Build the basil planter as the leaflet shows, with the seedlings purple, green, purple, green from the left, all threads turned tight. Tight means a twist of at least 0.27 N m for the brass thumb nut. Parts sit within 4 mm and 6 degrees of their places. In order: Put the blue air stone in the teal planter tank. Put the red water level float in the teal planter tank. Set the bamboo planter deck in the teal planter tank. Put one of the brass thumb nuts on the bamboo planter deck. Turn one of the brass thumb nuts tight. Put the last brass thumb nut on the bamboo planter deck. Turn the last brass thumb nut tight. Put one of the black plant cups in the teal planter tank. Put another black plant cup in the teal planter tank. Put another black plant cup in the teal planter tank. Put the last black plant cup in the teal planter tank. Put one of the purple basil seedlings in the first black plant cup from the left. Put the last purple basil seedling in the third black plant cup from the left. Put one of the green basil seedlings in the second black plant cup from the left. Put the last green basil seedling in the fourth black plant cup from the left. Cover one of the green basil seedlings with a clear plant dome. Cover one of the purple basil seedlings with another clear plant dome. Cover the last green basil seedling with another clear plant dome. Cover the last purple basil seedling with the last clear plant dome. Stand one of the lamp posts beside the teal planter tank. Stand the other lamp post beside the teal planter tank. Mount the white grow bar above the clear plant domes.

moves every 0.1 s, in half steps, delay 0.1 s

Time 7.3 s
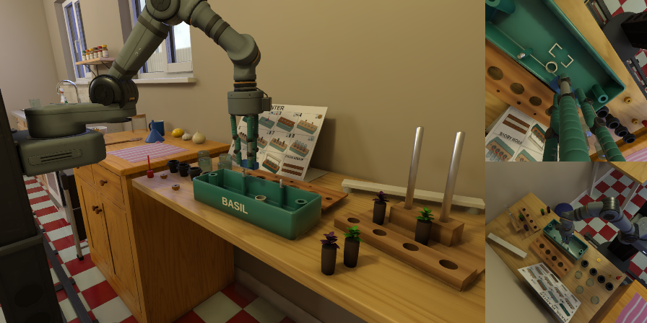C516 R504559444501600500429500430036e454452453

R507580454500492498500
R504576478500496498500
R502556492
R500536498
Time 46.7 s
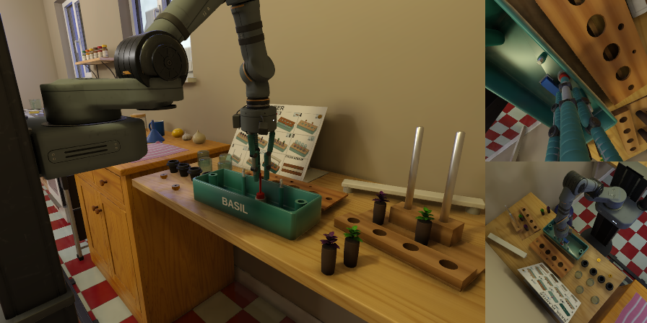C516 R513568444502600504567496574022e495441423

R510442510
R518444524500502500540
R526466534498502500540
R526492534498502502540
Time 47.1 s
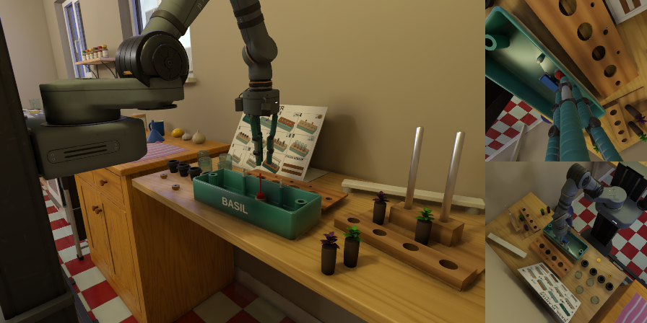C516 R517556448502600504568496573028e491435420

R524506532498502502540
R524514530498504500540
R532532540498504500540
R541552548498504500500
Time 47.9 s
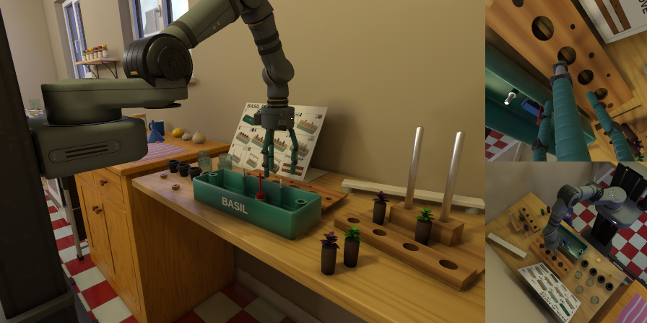C516 R528572461500600500570500571084e502450435

R502516500
R500506500500502500500
hold
hold
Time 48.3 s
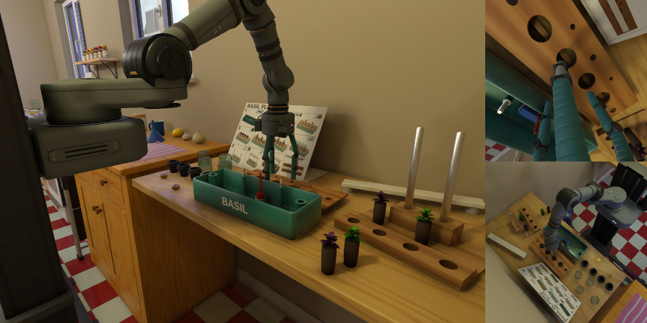C516 R528576461500600500571500570084e503454437

R504510502
R508522504
R506536504
R502542502
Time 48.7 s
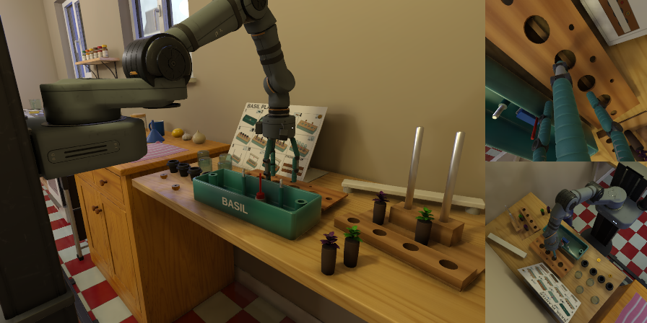C516 R529579462500600500571500571084e504456438

R500534500
R500522500500500500493
R498512500
R498504498500500498486
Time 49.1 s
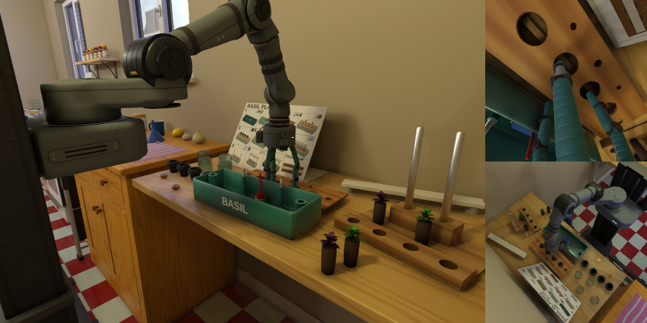C516 R529585462500600500571500570083e507461440

R498500496
R498498496
hold
hold
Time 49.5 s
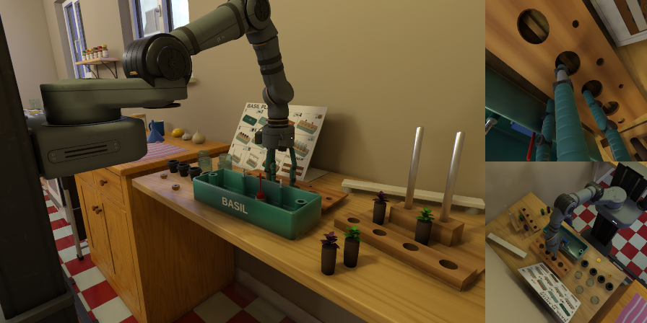C516 R529585461501600500571499570070e506461440

R500500500500500502492
hold
R500500500500500500492
hold
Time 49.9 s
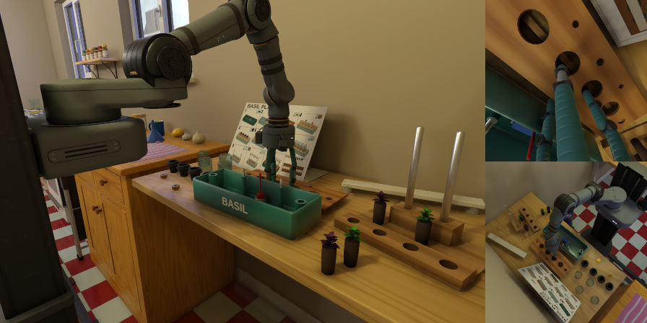C516 R529585462500600500571500570069e507461440

hold
R500500500500500500504
hold
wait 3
R500482500
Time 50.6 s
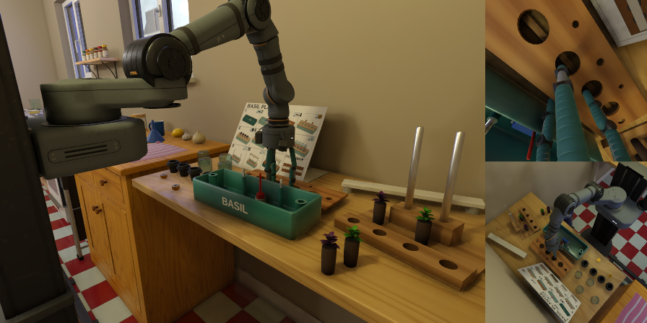C516 R529585461500600500571500570068e507461440

R498458500
R496430496
R492412490
R482406478500498500500
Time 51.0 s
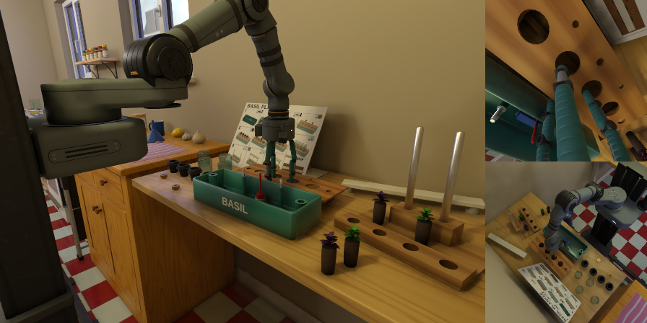C516 R528577461500600500571500570068e504455437

R470414464500496500500
R459436450500496500500
R453462445500496502500
R457492451498496502500
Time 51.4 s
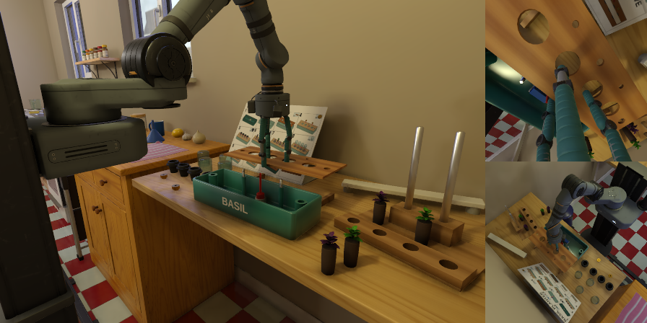C516 R522559454501600501569499572068e495440427

R468514462
R482524480
R494522492
R500514498
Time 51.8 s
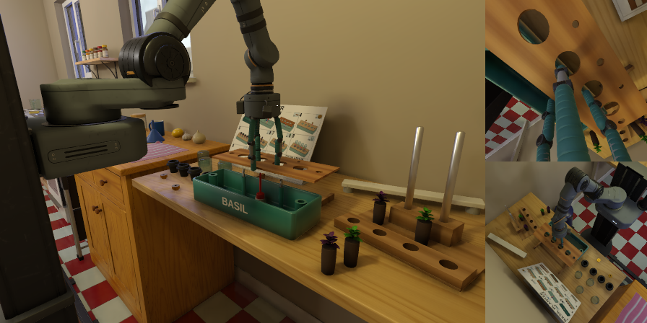C516 R515561446500600500568500573068e493437423

R500504498
hold
hold
R488500488502498500500
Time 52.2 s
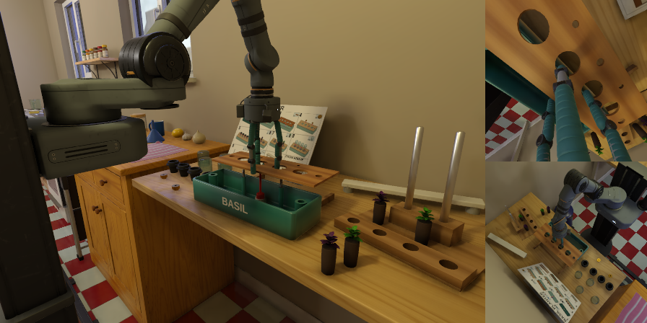C516 R515562446500600500568500573068e493438424

R476500472
R459500452
R449502439
R449502441e478490462
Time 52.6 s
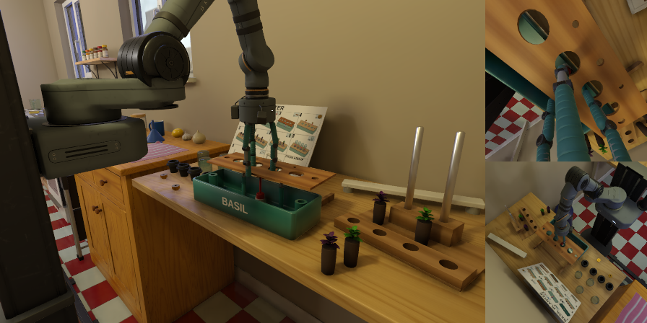C516 R509563438501600501567499574068e490435419

R457502453e478496462
R474506468502498502500e490502472
R486512482e500506486
R494508494500500500500e498506496
